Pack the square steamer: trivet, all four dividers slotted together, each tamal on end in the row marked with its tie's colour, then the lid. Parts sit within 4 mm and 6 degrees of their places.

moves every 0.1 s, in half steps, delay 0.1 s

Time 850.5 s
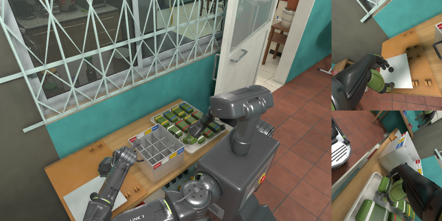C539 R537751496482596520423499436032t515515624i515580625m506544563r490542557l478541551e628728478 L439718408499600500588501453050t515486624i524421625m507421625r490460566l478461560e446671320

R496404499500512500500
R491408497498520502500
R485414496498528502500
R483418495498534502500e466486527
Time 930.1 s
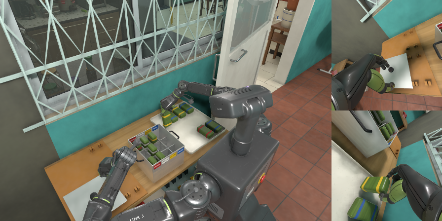C539 R496740544480594526421500439033t515514624i515579625m506545563r490542556l478542551e584684508 L439718408499600500588501453050t515486624i524421625m507421625r490460566l478461560e446671320

R501410478500532498500
R500412476500536498500
R500416472497538496500
R501418469497538496500e516442498
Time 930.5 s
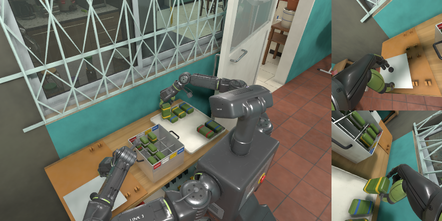C539 R496721539488595529408501460033t515514624i515579625m506545563r490542556l478542551e591673509 L439718408499600500588501453050t515486624i524421625m507421625r490460566l478461560e446671320

R500428464498538498500e514446496
R501444453498540498500e509452495
R501464441498540498500
R499480429498540498500
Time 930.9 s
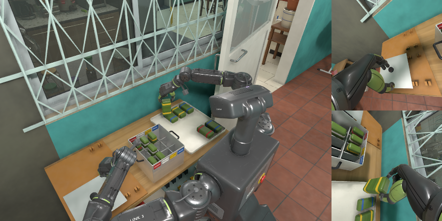C539 R496708531498596529401502487033t515514624i515579625m506545563r490542556l478542551e595662509 L439718408499600500588501453050t515486624i524421625m507421625r490460566l478461560e446671320

R500492423497540496500
R500496419497538496500
R500496419498538498500
R500498419498540498500
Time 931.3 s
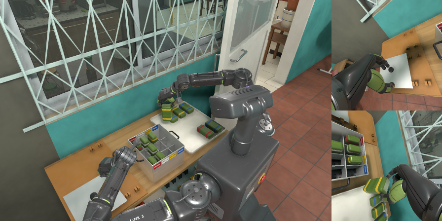C539 R497706514509596527401505515033t515514624i515579625m506545563r490542556l478542551e593656507 L439718408499600500588501453050t515486624i524421625m507421625r490460566l478461560e446671320

R499496417498540498500e452468487
R499498417497538496500t501509499r500501500e445468484
R500498419497538496500e438472481
R502498419497538496500e436474477
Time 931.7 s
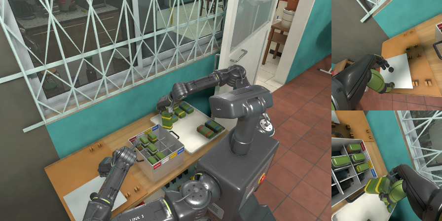C539 R497707496518596521410508542033t515514624i515579625m506545563r490543556l478542551e583650505 L439718408499600500588501453050t515486624i524421625m507421625r490460566l478461560e446671320

R500496419498538498500e431474472
R502498419497538496500e428478468
R500498423497536496500e432482466
R501498427498532498500e438486465
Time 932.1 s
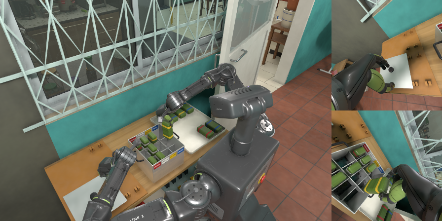C539 R498707480525596515423511563033t516514624i515579625m506545563r490543556l478542551e569644499 L439718408499600500588501453050t515486624i524421625m507421625r490460566l478461560e446671320

R501496437498524498500e448488467
R502496449498516498500
R503498465500508500500
R503498479
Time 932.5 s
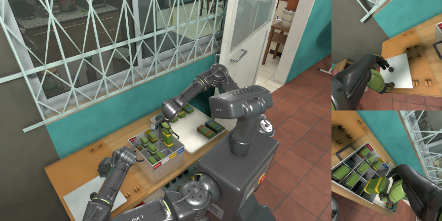C539 R498707465529595508437513577033t516514624i515579625m506545563r490543556l478542551e558642492 L439718408499600501588501453050t515486624i524421625m507421625r490460566l478461560e446671320

R502498488
hold
hold
hold
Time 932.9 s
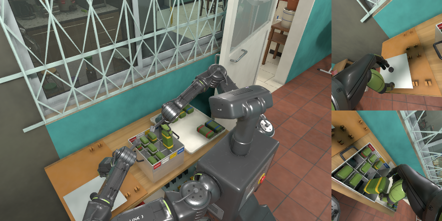C539 R498707463529595508437513577033t516514624i515579625m506545563r490543556l478542551e556641490 L439718408499600501588501453050t515486624i524421625m507421625r490460566l478461560e446671320

hold
hold
R504498501
hold
R504498501
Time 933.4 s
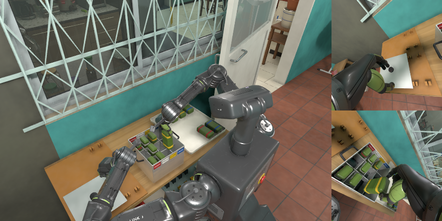C539 R498707463529595508437513577033t516514624i515579625m506545563r490543556l478542551e556641491 L439718408499600501588501453050t515486624i524421625m507421625r490460566l478461560e446671320

hold
hold
R502504500
R502514500
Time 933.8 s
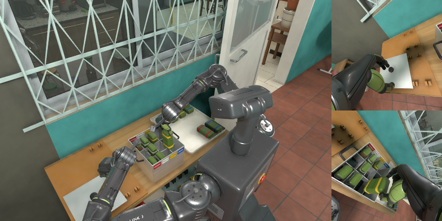C539 R498707463529595508437513577033t516514624i515579625m506545563r490543556l478542551e556641491 L439718408499600501588501453050t515486624i524421625m507421625r490460566l478461560e446671320

R504528499498498502500
R504540501499496504500
R504556501
R502564500
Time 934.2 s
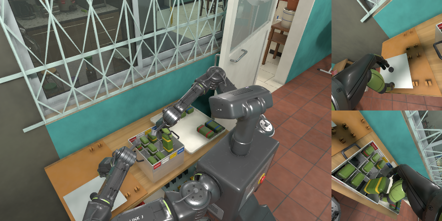C539 R498715463528596508436512576033t516514624i515579625m506545563r490543556l478542551e555645492 L439718408499600501588501453050t515486624i524421625m507421625r490460566l478461560e446671320

R502570500e480534499
R502570500
R502564500
R502554500
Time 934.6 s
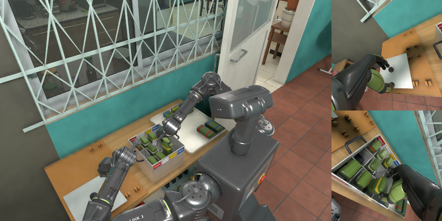C539 R498731463528596508436513576033t516514624i515579625m506545563r490543556l478542551e552653493 L439718408499600501588501453050t515486624i524421625m507421625r490460566l478461560e446671320

R502538500
R502526500
R502516502
R504508499t500506500i500493500
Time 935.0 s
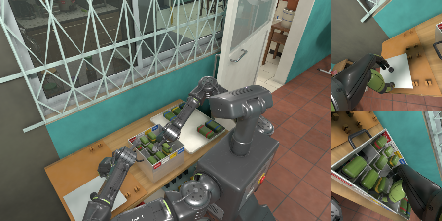C539 R498739463528596508436513576033t516514624i515579625m506545563r490543556l478542551e549659493 L439718408499600501588501453050t515486624i524421625m507421625r490460566l478461560e446671320

R504502499t500502500i500498500
Rt500499500i500501500
Rt500497500i500504500
hold
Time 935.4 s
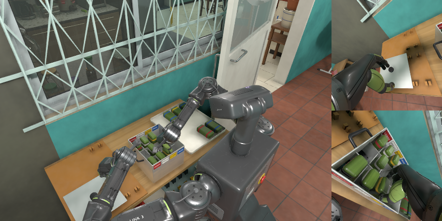C539 R498740463528596508436512576035t516513624i515580626m506545563r490543556l478542551e549660493 L439718408499600501588501453050t515486624i524421625m507421625r490460566l478461560e446671320

hold
R502498500
Rt501499500
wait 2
R502496500
R502492500t501499500
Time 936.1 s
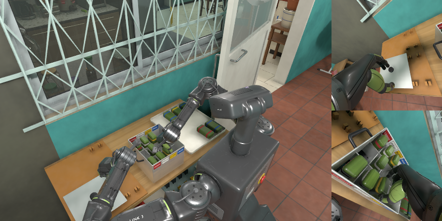C539 R498740463528596508436513576038t516511624i515583626m506545563r490543556l478542551e549660493 L439718408499600501588501453050t515486624i524421625m507421625r490460566l478461560e446671320

R502486500
R504480499
R504472501502498500500
R503462508t500501500e512470502
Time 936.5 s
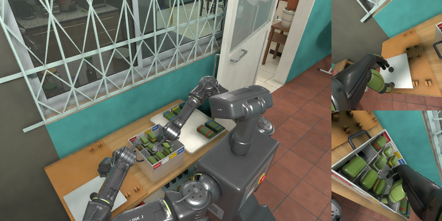C539 R498737463528596508436512576039t516510624i515583626m506545563r490543556l478542551e550659493 L439718408499600501588501453050t515486624i524421625m507421625r490460566l478461560e446671320

R505458521500492502500t499500500m500499504r500498503l501498502
R509458535500484502500m500498507r500497504l500499503
R512466555502476502500t499500500m500498507r500498507l501498506
R515478571502470502500m500500506l500500504
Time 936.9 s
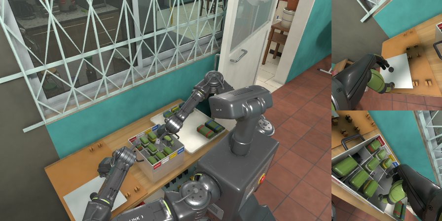C539 R499729467526596511431511571038t516510624i515583626m506543567r490541559l478541553e556653495 L439718408499600501588501453050t515486624i524421625m507421625r490460566l478461560e446671320

R516488580502466502500m500501504r500500504l500500502
R517494584504466501500m500501503r500500502l500500502
R517496586505464503500r500500502e587508527
R517498586505464503500m500500501e586506521
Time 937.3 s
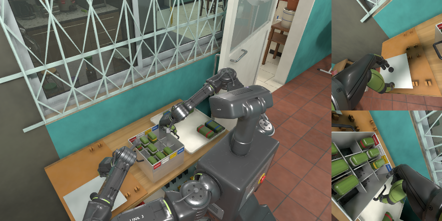C539 R501726487520596520414508550038t515510624i515583626m506543573r490540565l478540557e573653503 L439718408499600501588501453050t515486624i524421625m507421625r490460566l478461560e446671320

R517498586505464503500r500500501l500500501
R519500586504464501500
R519498586504464501500
R517498586503464504500l501499501
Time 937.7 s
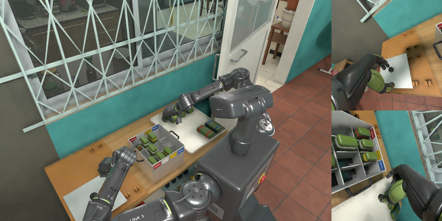C539 R504726506512596527403505525038t515510624i515583626m506543574r490540566l478540559e591655507 L439718408499600501588501453050t515486624i524421625m507421625r490460566l478461560e446671320

R517498586503464504500
R517502584504464501500e534506499
R516508578504462501500
R513516575505462503500
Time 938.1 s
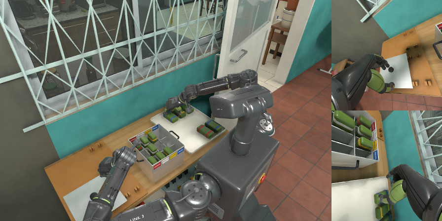C539 R507727525502595531400502499038t515510624i515583626m506543574r490540566l479539560e602658508 L439718408499600500588501453050t515486624i524421625m507421625r490460566l478461560e446671320

R515532569505462503500
R513546561505462503500
R512558553505462503500
R510564549505462503500
